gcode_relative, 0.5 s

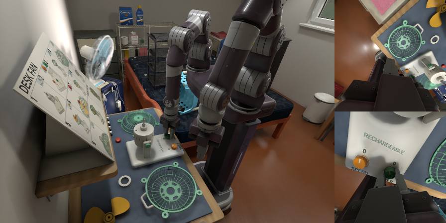R 277 -28 57, -1 0 -100, 56 -83 0, 29. L 317 313 283, -1 0 -100, 66 -76 -1, 0. Base. Camera 605 650 754, -34 -74 -58, -93 37 6

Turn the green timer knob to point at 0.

T1 G91 G1 X0.2 Y-0.8 Z-0.1 A0.0 B0.2 C-33.1 S22.8
T2 G91 G1 X0.3 Y0.1 Z-0.1 A0.0 B0.0 C0.0 S5.0
